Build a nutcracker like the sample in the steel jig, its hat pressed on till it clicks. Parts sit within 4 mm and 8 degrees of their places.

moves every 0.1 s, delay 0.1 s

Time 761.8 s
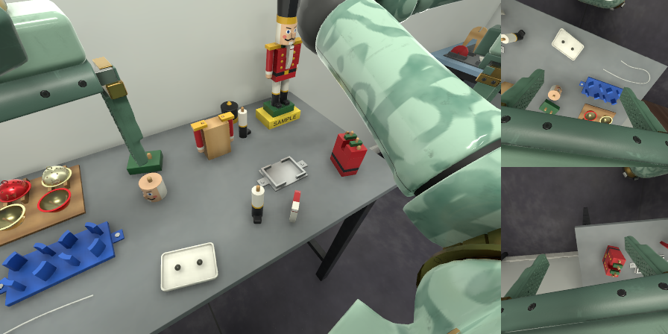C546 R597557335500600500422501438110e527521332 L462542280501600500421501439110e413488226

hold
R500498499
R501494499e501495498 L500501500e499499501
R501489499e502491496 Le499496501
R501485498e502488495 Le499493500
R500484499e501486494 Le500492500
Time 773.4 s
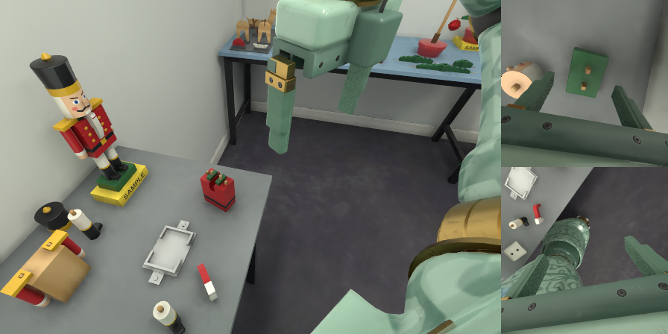C546 R519543305500600500579500562110e581517329 L389610247500600500418500557084e377545176

L500527503500501500500
L500531502
L500525500
L500514499
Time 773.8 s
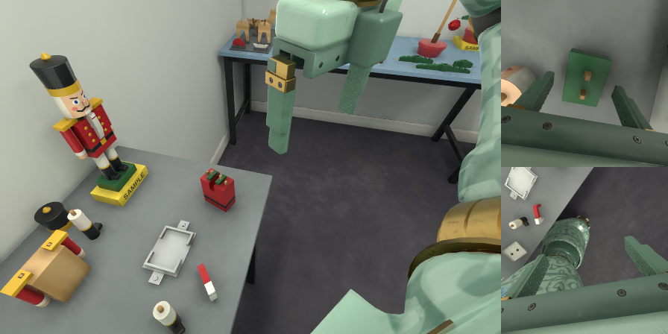C546 R519543305500600500579500562110e581517329 L389620248500600500418500557084e377551178

hold
hold
L500499500500500500462
hold
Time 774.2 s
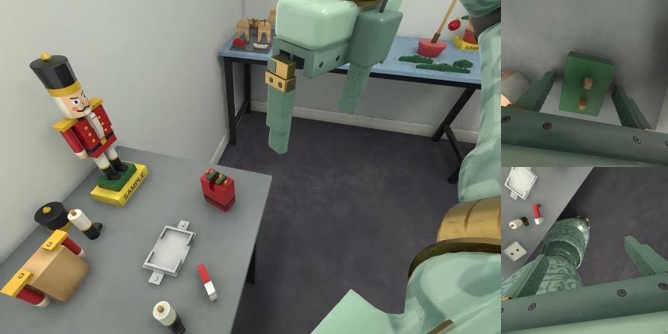C546 R519543305500600500579500562110e581517329 L389622248500600500418500557084e377551178

hold
hold
hold
hold
L506483502500499500500
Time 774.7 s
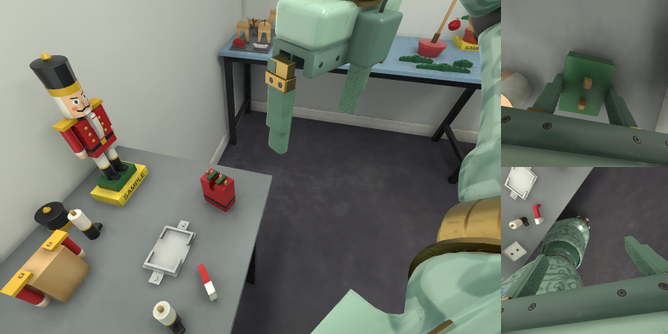C546 R519543305500600500579500562110e581517329 L389622248500600500418500557057e377551179

L513466505500498500500
L522457508500498500500
L529455512500497500500
L534458516500496500500
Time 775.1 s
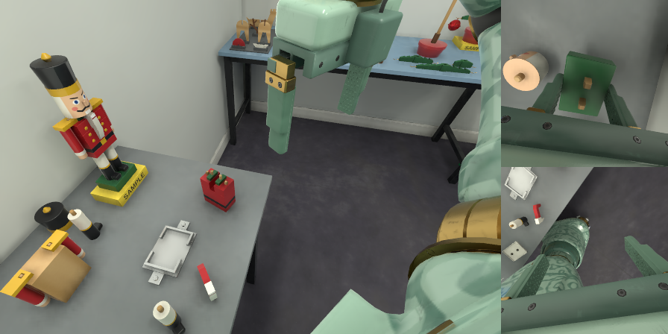C546 R519543305500600500579500562110e581517329 L397606252500600500416500554057e376545182

L538463519500495500500
L543472523500495500500
L546483526500495500500
L547496530500494499500
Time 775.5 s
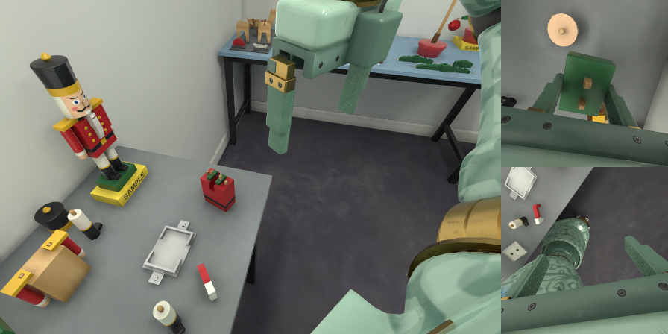C546 R519543305500600500579500562110e581517329 L415594261499600500412499548057e377537199

L545505533500494499500
L543512534500494500500
L542515536501494500500
L539519538501494500500
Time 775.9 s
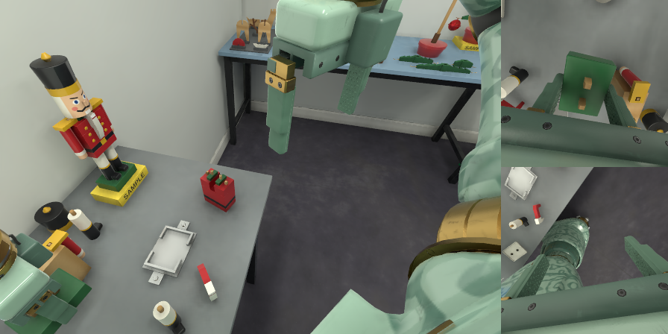C546 R519543305500600500579500562110e581517329 L434598275500600499408500540057e385537223

L536520539501494500500
L534521541502494500500
L532522541502495500500e533521537
L529522541501495499500
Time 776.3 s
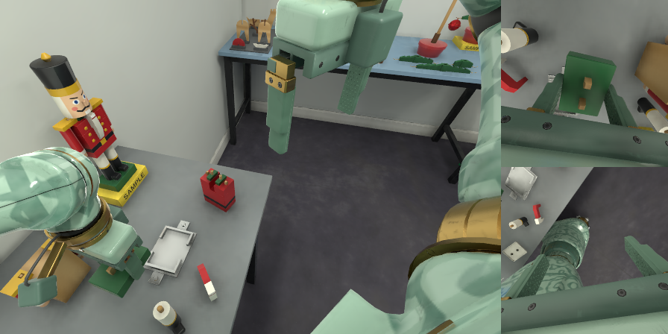C546 R519543305500600500579500562110e581517329 L449607292499600499405500532057e399543241

L525520538501495499500
L519519529501496500500
L512516519
L505510509
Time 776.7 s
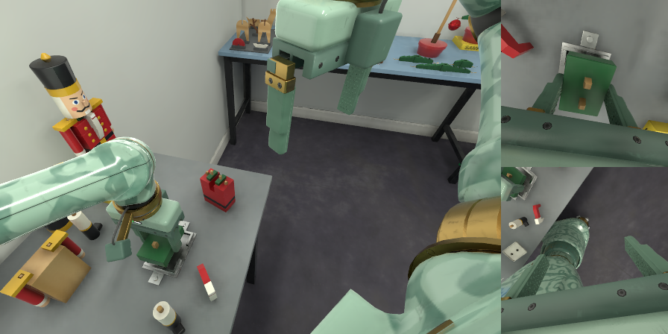C546 R519543305500600500579500562110e581517329 L458615305500600499403500526057e411549251

L501503503501500500500
hold
hold
L500501499
L501502497
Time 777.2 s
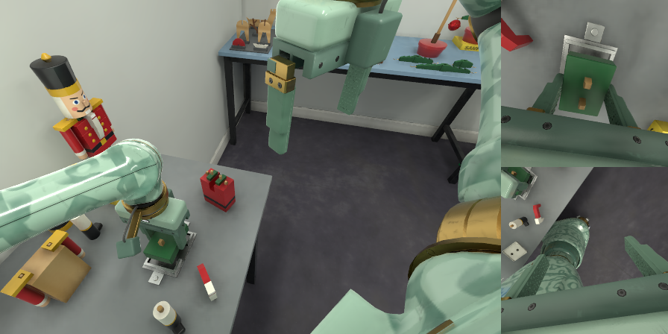C546 R519543305500600500579500562110e581518329 L458616306500600500403500526057e412550251

L501503496
L501504497500501500500
L500505498
L500505499
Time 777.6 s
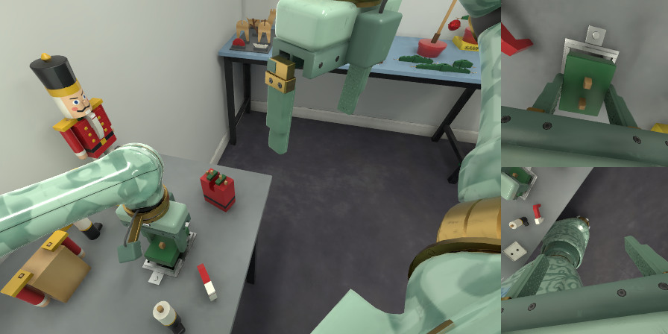C546 R519543305500600500579500562110e581518329 L459618305500600500404500527057e412552251

L500505499
L500505500
L500507500
L500499500
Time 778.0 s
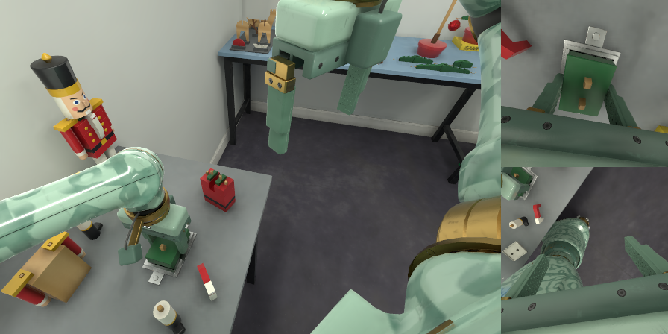C546 R519543305500600500579500562110e581518329 L459619305501600500404501527057e411553251

hold
hold
hold
hold
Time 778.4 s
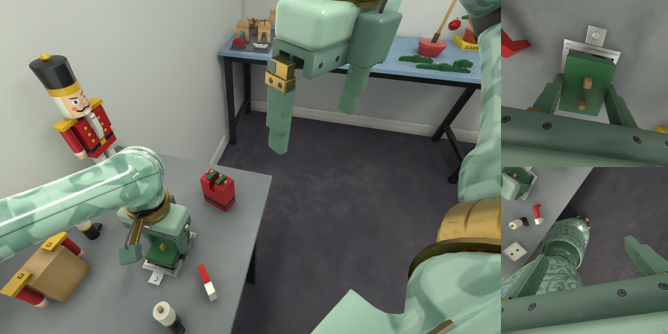C546 R519543305500600500579500562110e581518329 L459619305500600500404500527057e412552251

hold
hold
L500498499
L500497499
L499497499500499500500
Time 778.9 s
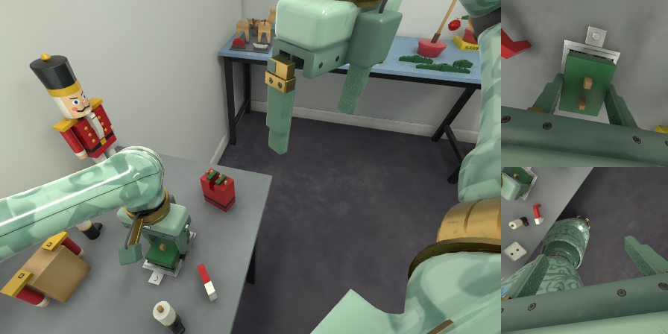C546 R519543305500600500579500562110e581518329 L459619304500600500404500527057e412552251

L499499499
L500503499
L500505499
L500505500
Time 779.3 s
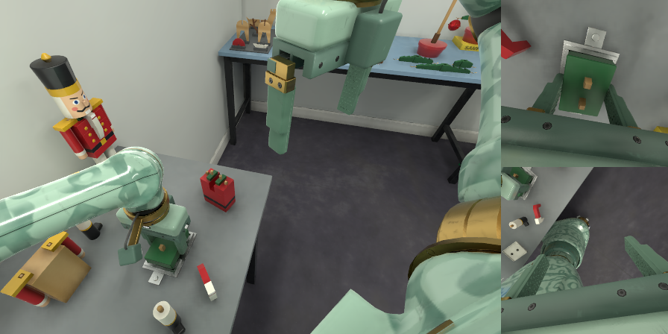C546 R519543305500600500579500562110e581518329 L459620304500600500403500526057e412552250

L500505500
L501505499
L500505499
L500505499
